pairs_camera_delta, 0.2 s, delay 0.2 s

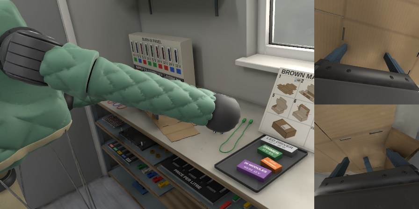R 56 47 1473, 3 65 76, -92 31 -22, 109. L 32 30 1600, 37 81 46, 34 34 -87, 109. Base. Camera 699, -13 -90 -41

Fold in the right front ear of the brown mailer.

R: position x=+31 y=-6 z=+4 rotation rx=-1.6 ry=+0.9 rz=+0.6 grip=-19 | L: position x=+2 y=+12 z=+6 rotation rx=+0.1 ry=+0.7 rz=+0.3 grip=+1 | base forward=+0 left=+0 turn_left=+0.0
